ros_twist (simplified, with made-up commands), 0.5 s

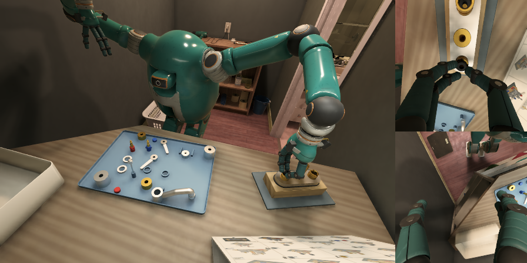R 291 -241 310, 0 0 -100, 0 100 0, 126, tips 0 -75 146, 12 74 147, -12 74 147. L 271 646 107, -6 -1 -100, 78 63 -5, 9, tips 0 15 146, 12 -14 148, -12 -7 145. Base. Camera 753 580 545, -67 -39 -63, -55 83 7

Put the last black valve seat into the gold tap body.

right_twist: {linear: {x: 0.000, y: 0.000, z: 0.000}, angular: {x: 0.00, y: 0.00, z: 0.00}}
right_gripper: {position: 0.126}
right_thumb: {thumb_x: 0.000, thumb_y: 0.000, thumb_z: 0.000}
right_index: {index_x: 0.000, index_y: 0.000, index_z: 0.000}
right_middle: {middle_x: 0.000, middle_y: 0.000, middle_z: 0.000}
left_twist: {linear: {x: 0.000, y: 0.000, z: 0.000}, angular: {x: 0.00, y: 0.00, z: 0.00}}
left_gripper: {position: 0.013}
left_thumb: {thumb_x: 0.000, thumb_y: 0.013, thumb_z: 0.003}
left_index: {index_x: 0.000, index_y: -0.018, index_z: 0.004}
left_middle: {middle_x: 0.000, middle_y: -0.007, middle_z: 0.000}
cmd_vel: {linear: {x: 0.000, y: 0.000}, angular: {z: 0.000}}
